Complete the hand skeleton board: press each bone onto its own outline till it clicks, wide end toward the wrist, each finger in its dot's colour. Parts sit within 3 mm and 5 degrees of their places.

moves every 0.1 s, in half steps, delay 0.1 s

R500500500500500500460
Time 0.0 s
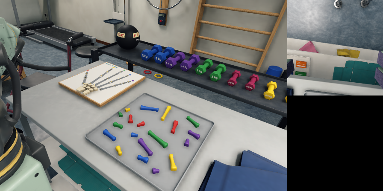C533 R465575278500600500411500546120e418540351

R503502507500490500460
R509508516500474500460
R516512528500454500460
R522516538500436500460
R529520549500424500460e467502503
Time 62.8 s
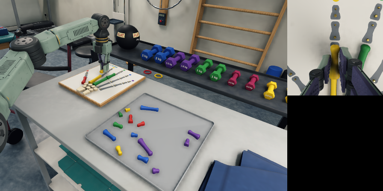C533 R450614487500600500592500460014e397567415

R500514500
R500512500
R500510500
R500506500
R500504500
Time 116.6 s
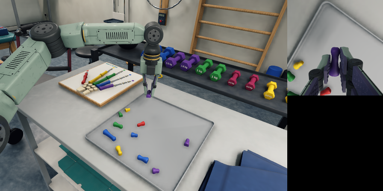C533 R508607423500600500600500490015e421553410

R405498600500554500500e425524513
R407500599500554500500
R406502597501554502500
R414504590501554502500
R427508575501554502500
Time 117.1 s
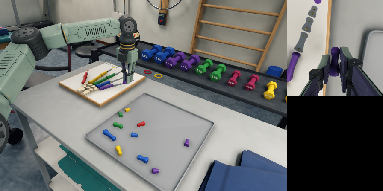C533 R483607448500600500583499445015e402558413

R447520556501546502500
R467530535502536499500
R485528517502524499500
R493518505500514500500
hold
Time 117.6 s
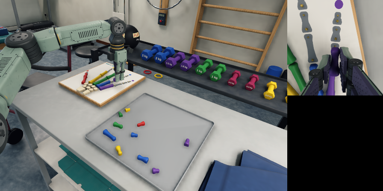C533 R473612459500600500561500421015e395563414

R500502500
hold
hold
R500508500
R500514500
R500520500
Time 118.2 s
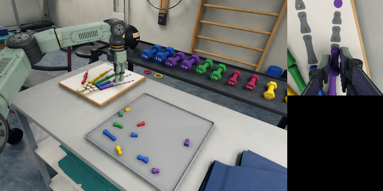C533 R473614459500600500560500420015e395564414

R501518502
R500516500
R500512500
R500508500
R500506500
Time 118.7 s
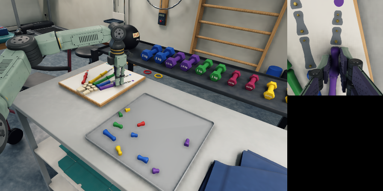C533 R473618459500600500560500420015e395566414

R500504500
R500504500
hold
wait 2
R502510499
R502518499
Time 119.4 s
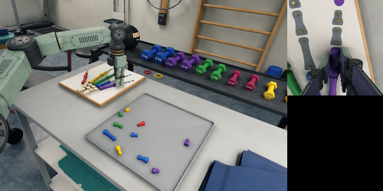C533 R473619459500600500560500420015e395566414

R500524500
R500528500
R501528502
R503526501
R503516501500500500500
R502506499
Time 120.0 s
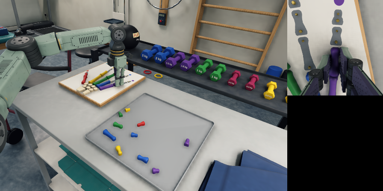C533 R473619459500600500560500420015e395567415

R500504500
hold
hold
R502504499500500500510
R502504499500500500506
hold
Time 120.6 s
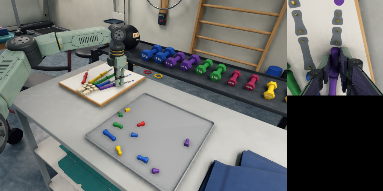C533 R473619459500600500560500420016e394566414

hold
R501498502
R501490502
R500478500
R499468498
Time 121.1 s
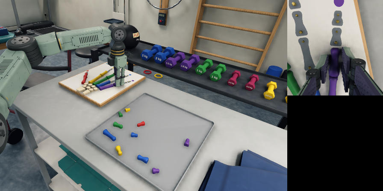C533 R473618459500600500560500420021e395566414

R505458491500498500509
R517448478500494500500
R538454452500490500500
R560474421500486500500
R578492401500484500500
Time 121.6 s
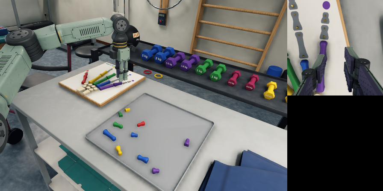C533 R478607452500600500564500423030e397560413

R584500394500482500500
R583500392500480500500
R581500393498480501500
R581500393498482501500
R583502392500482500500
